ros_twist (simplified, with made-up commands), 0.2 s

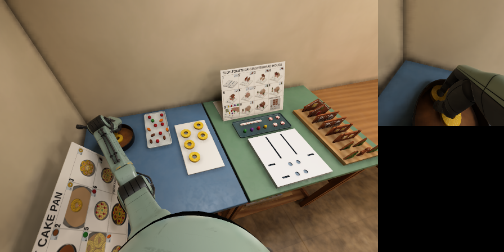R 679 485 25, 1 25 -97, 100 -2 0, 5, tips 20 38 149, 21 70 151, 8 54 79, -13 51 69. Base. Camera 109 6 766, 67 5 -74, 7 -100 0

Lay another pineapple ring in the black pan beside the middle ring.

twist: {linear: {x: 0.000, y: 0.000, z: 0.000}, angular: {x: 0.00, y: 0.00, z: 0.00}}
gripper: {position: 0.007}
thumb: {thumb_x: 0.001, thumb_y: -0.016, thumb_z: 0.001}
index: {index_x: -0.001, index_y: 0.007, index_z: 0.001}
middle: {middle_x: 0.000, middle_y: 0.000, middle_z: 0.000}
ring: {ring_x: 0.000, ring_y: 0.000, ring_z: 0.000}
cmd_vel: {linear: {x: 0.000, y: 0.000}, angular: {z: 0.00}}
